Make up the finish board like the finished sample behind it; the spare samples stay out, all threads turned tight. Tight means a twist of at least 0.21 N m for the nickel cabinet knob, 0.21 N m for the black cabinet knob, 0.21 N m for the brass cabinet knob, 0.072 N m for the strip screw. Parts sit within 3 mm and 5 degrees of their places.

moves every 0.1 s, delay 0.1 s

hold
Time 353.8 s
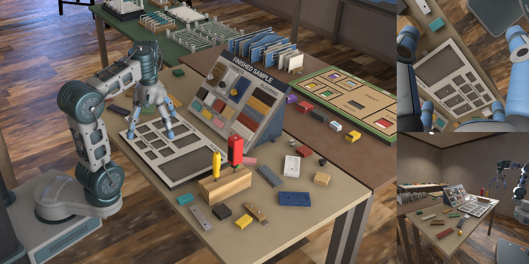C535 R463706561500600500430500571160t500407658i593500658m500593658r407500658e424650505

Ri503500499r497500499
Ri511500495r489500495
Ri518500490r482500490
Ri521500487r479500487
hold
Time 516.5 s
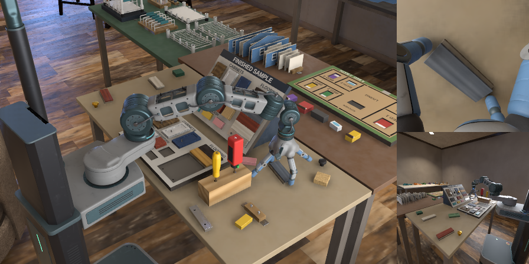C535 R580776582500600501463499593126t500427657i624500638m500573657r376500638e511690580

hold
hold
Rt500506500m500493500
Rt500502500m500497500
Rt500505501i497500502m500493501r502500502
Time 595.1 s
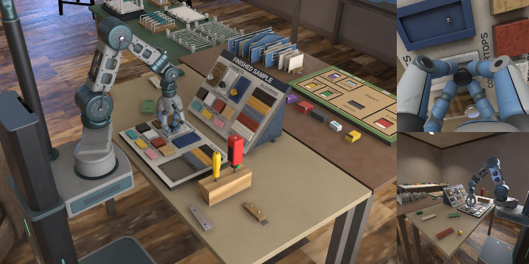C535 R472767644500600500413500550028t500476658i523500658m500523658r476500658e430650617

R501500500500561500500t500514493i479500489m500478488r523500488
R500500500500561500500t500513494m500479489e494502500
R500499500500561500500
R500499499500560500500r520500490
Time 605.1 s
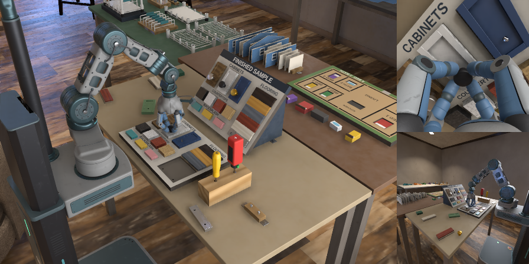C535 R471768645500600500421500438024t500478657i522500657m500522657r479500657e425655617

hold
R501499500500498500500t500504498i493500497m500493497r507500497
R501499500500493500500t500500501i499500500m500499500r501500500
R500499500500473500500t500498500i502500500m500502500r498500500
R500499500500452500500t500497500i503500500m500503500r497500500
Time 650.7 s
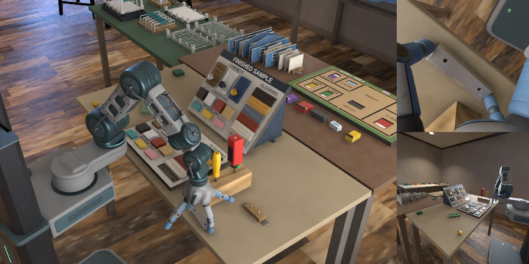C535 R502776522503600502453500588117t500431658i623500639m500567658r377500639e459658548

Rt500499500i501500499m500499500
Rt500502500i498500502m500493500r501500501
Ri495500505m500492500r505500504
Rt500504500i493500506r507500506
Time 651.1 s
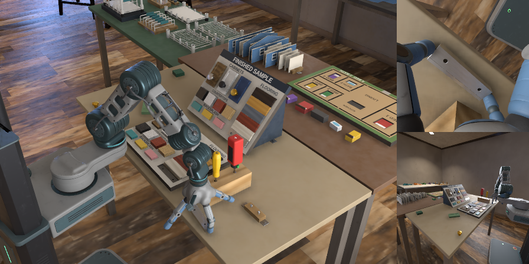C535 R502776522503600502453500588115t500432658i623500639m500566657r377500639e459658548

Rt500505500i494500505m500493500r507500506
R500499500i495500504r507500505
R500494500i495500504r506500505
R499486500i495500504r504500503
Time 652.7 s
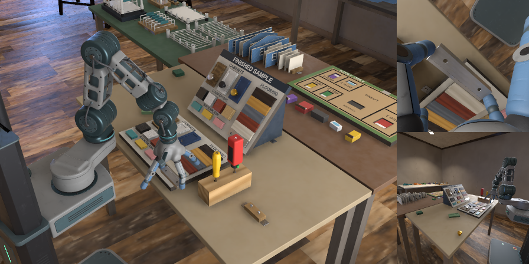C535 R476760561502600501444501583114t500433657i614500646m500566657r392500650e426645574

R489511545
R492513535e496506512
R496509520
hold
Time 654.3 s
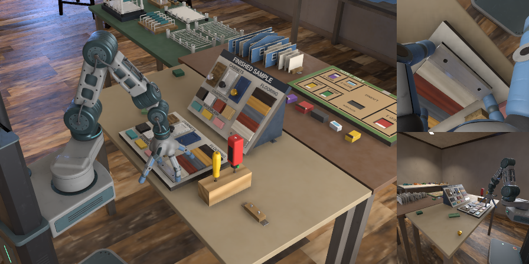C535 R472771579508600502444503583114t500433657i614500646m500566657r392500650e424648580

R501502500500500506500
R502502500500500505500
R502501499e503504500
hold
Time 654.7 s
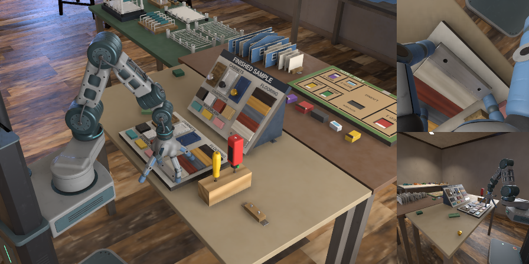C535 R472772579502600501444500583114t500433657i614500646m500566657r392500650e427648580

hold
hold
Rt500503500m500494500r501500501
R500500500t500501500m500498500
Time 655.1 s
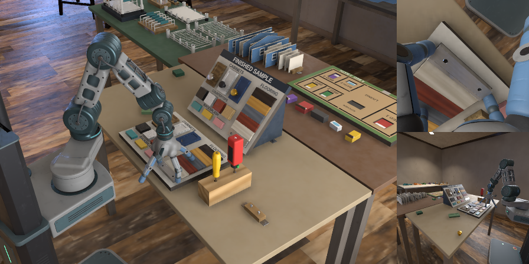C535 R472772579502600501444500583114t500433657i614500646m500566657r392500650e427649580

Rt500499500m500501500r499500500
Rt500496500m500503500r499500499
Rm500503500
hold
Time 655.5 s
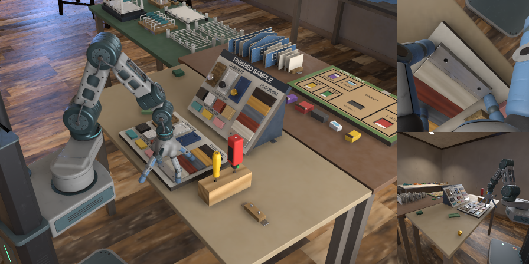C535 R472772579502600501444500583118t500431657i614500646m500568657r392500650e427649580

Ri504500497m500502500r494500496
Ri506500495r491500494
R500499500i506500495r488500491
R500494500i506500495
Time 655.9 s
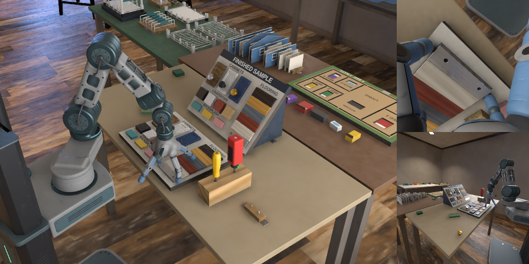C535 R472772579502600501444500583122t500429657i618500643m500570657r386500646e427649580

R500487500i505500496r493500494
R500481500
R500479500
R500486500
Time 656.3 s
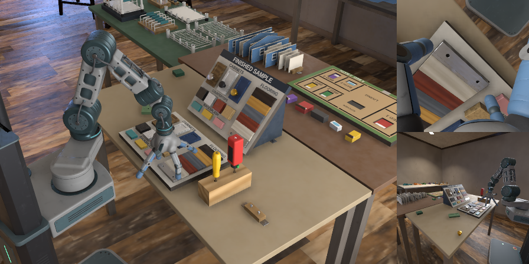C535 R472766579502600501444500583122t500429657i623500639m500570657r378500639e423647581

Ri501500499r499500499
hold
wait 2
Rt500497501m500504501
Rt500489501m500511501
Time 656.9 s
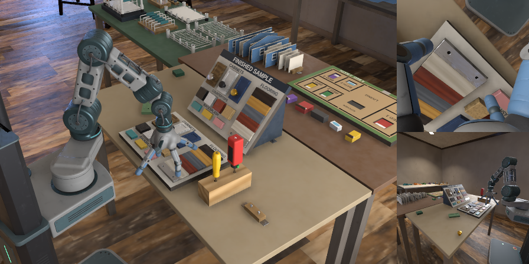C535 R472763579502600501444500583122t500429657i624500638m500570657r377500638e420646581

Rt500484501m500518501
Rt500484500m500519499
Rt500488499
Rm500507499
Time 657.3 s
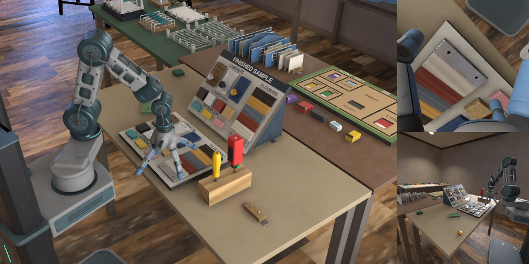C535 R472763579502600501444500583159t500411658i624500638m500589658r377500638e420646581

hold
hold
R503495485t500506500m500493500r499500500
R506491469t500512500m500488500
R509488454t500511500m500488500
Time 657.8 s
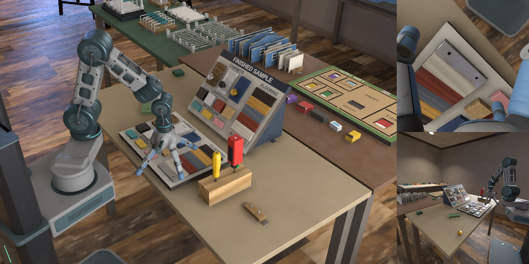C535 R472762577502600501443500582160t500408658i624500638m500592658r376500638e420646580

R510486446t500511500m500489500
R510485441t500511500m500489500
R509486440t500511500m500489500
R509488442500504501500t500511500m500489500
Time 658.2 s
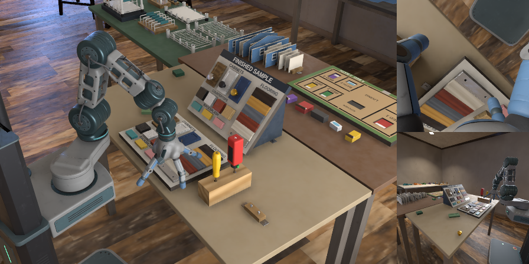C535 R476757555502600502443500582135t500423658i624500638m500578658r376500638e423645574

R510490446499510501500t500511500m500489500
R515494457499523501500t500511500m500489500
R522498470499536501500t500511500m500489500
R528502479499541501500t500511500m500489500
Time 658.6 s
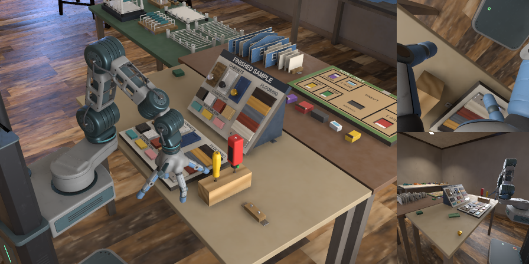C535 R481752532501600501458499591109t500437658i624500638m500565658r376500638e432646565

R534504482499539501500t500511500m500488500
R544505482500525501500t500512496m500488500
R553506482500509500500t500512486m500488494
R558507485t500512480m500487484e542523480
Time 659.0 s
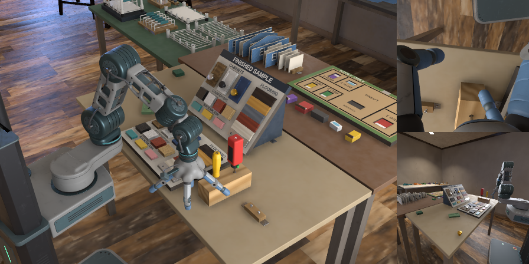C535 R496754524499600500509500600081t500451657i624500638m500552658r376500638e445650557

R560508491t500513475m500489479
R560508501t500511482m500488475
R560508509t500510489m500489482
R557509521t500509496m500489489
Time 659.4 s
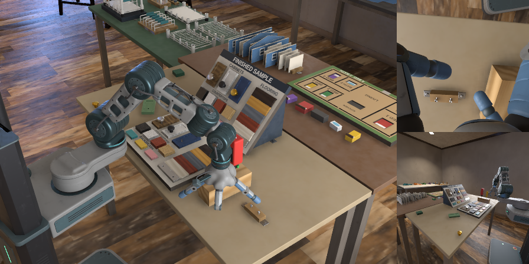C535 R521757520499600500510500599049t500468631i624500638m500536638r376500638e464661550

R552509529t500511499m500491496
R541511527t500505500m500491499
R529512520t500505500m500495499
R515509511m500495500
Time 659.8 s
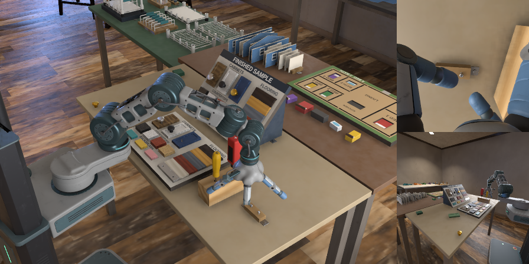C535 R543761530499600500510500599026t500479627i624500638m500525628r376500638e479671550

R506503504t500501500m500499499
Rt500502498i498500502m500496497r502500502
Rt500501500i500500499m500499499r501500500
R499501500t500502499i498500502m500497498r502500502
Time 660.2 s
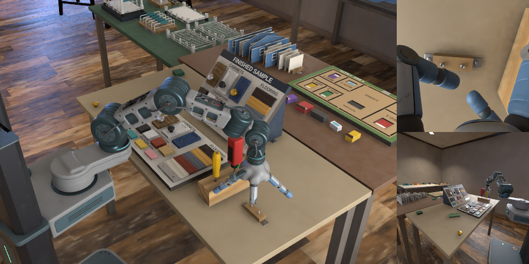C535 R547763532500600500510500600020t500481627i624500638m500521627r376500638e482673550

R499508500t500502499i494500505m500496498r506500505
R500516500t500499501i501500499m500501502r499500499
R500520500m500500502
R500520500
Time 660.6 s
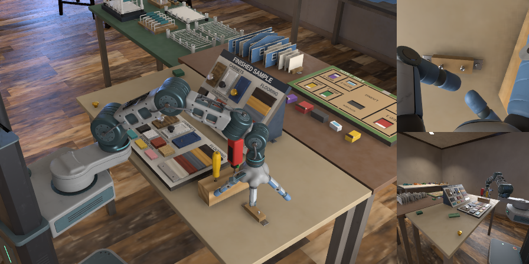C535 R547766532500600500510500600015t500483626i620500642m500517625r380500642e482675550

R499520500m500500501
R500519500
R500516500
R500510500e501507501
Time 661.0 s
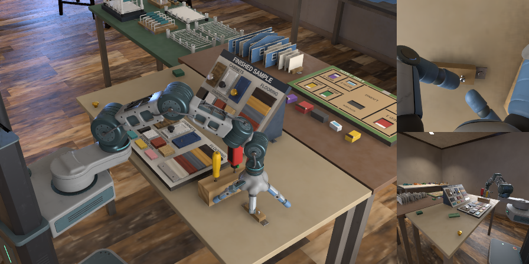C535 R547775532500600500509500600018t500482627i624500638m500518627r376500638e484678549

R500505500e498504502
hold
hold
hold
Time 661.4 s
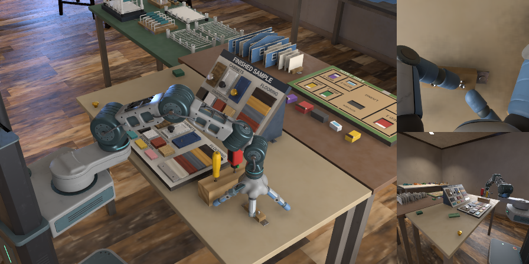C535 R547778532500600500509500600018t500481627i624500638m500519627r376500638e485680550

Rt500505500m500495500
hold
Rt500505500m500495500
Rt500505500m500495500
Rt500505500m500495500
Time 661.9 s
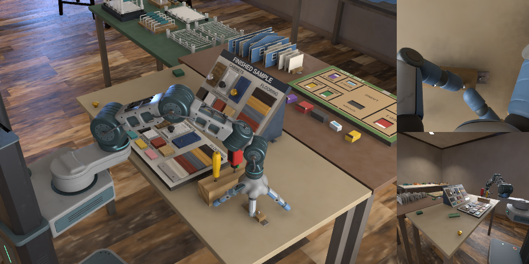C535 R547778532500600500509500600009t500486627i624500638m500514627r376500638e485680550

Rt500505500m500495500
Rm500498500
Rt500500499i498500501m500499499r501500501
R500500500t500500498i495500505m500498497r505500505
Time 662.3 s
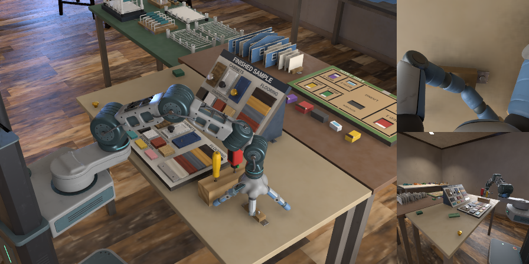C535 R547778532500600500509500600001t500491628i624500638m500511628r376500638e485680550

R500493500i493500506r507500506
R497484499t500502499i493500505m500497498
R484476493i493500505r504500503
R468474487i493500505m500498499r505500503
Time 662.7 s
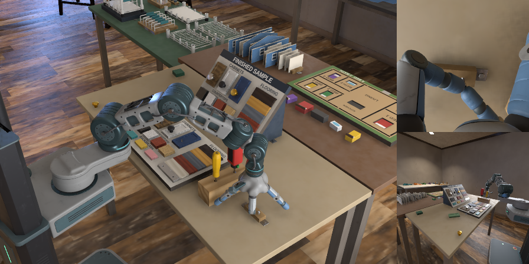C535 R546774532500600500510500600001t500490627i618500644m500510627r382500643e484678550

R453480482r505500504
R442489480i495500503r506500504
R436495488i496500502r506500504
R434498500500501501500i497500502r502500501
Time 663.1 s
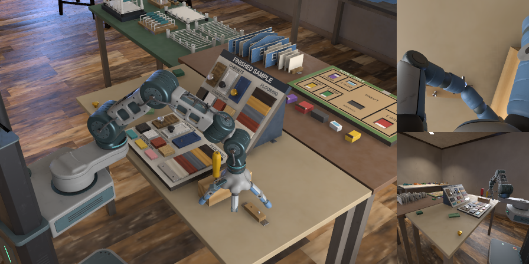C535 R528766525501600500510500600001t500491628i611500648m500510627r387500647e470666550

R436500515500504501500r502500501
R439500526500508501500
R444500535500520501500
R449501543500531501500
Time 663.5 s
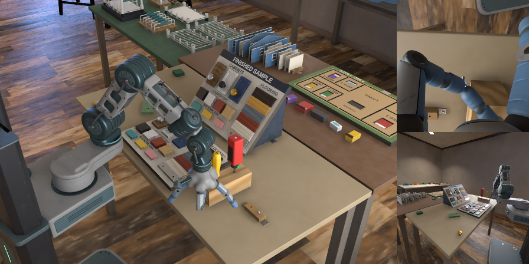C535 R501766529501600500516499599001t500491628i608500650m500510627r391500649e452655556

R457501551500535502500e463489532
R465500556500532502500
R470501560500521501500
R473501561500509501500
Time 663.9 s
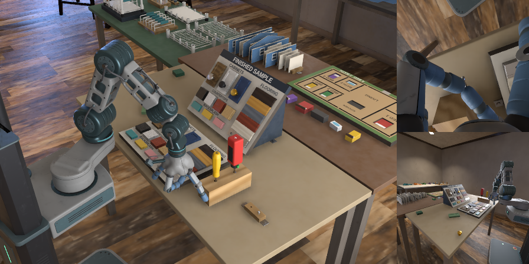C535 R482766550500600500559500581001t500491628i608500650m500510627r391500650e435649569

R473502562
R475503560
R479506550501500500500
R484509537
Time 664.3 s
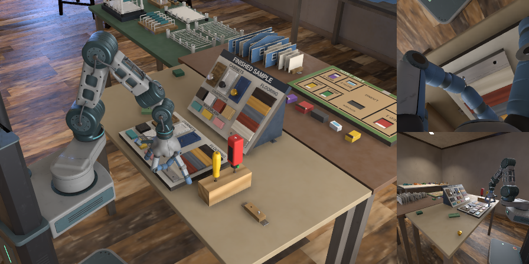C535 R470767576500600499565501576001t500491628i608500650m500510627r391500650e423647580

R492507520
R498502507
hold
hold
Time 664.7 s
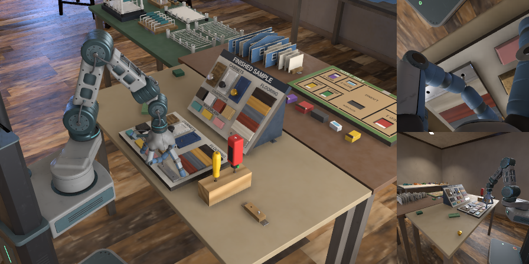C535 R466770586500600500565500576001t500491628i608500650m500510627r391500650e421648584

R502503499
R503505499
R502505500
R500503500
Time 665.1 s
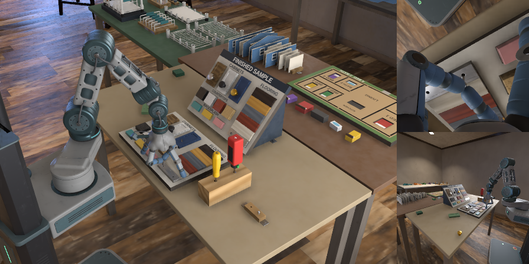C535 R466771586500600500565500576001t500491628i608500650m500510627r391500650e423648583

R500503500
R500504500
R500505500
R499505500
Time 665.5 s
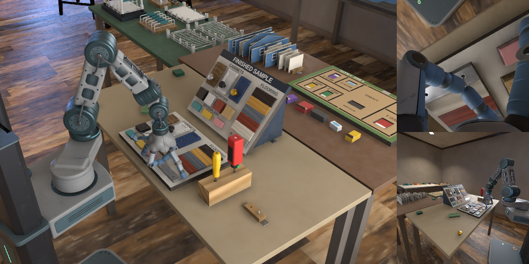C535 R467772586500600500565500576001t500491628i608500650m500510627r391500650e424649584

hold
hold
hold
Rt500501499m500499499
Rt500500501m500500501
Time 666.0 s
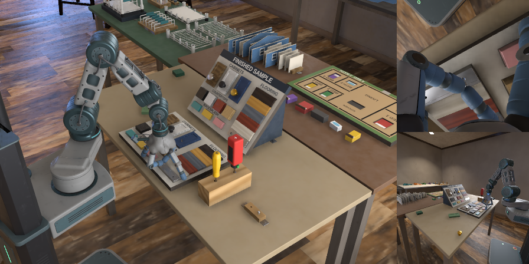C535 R466774586500600500565500576001t500491628i608500650m500510627r391500650e425649584

Rt500498500m500502500
Rt500495500m500505500
Rt500491500i504500497m500508500r496500497
Rt500492500i510500493m500507500r490500493
Ri512500492r489500492
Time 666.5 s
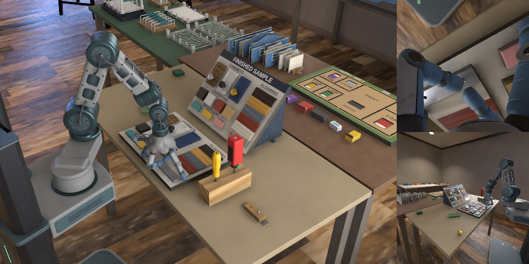C535 R466774586500600500565500576009t500486628i609500650m500514628r391500649e425649584

Ri511500492r490500492
Ri507500494r493500494
Ri504500496
Rr497500498
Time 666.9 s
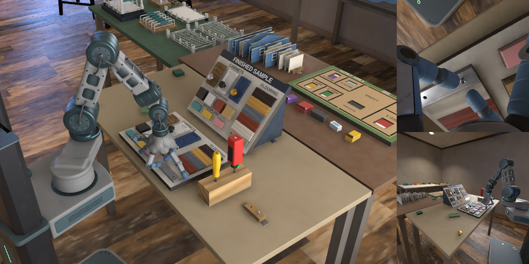C535 R466774586500600500565500576019t500481628i621500641m500519628r379500640e425649584

hold
R500495499i501500499
R501486498
R504479487
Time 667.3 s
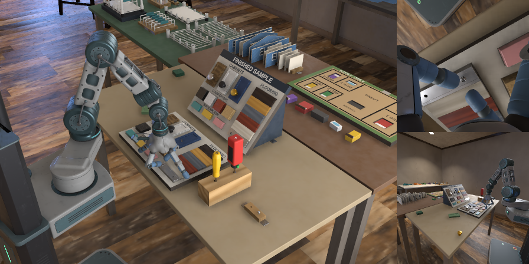C535 R466772586500600500565500576019t500481628i623500639m500519628r376500638e424649584

R510478469
R516481453
R520486446
R522491444500503500500
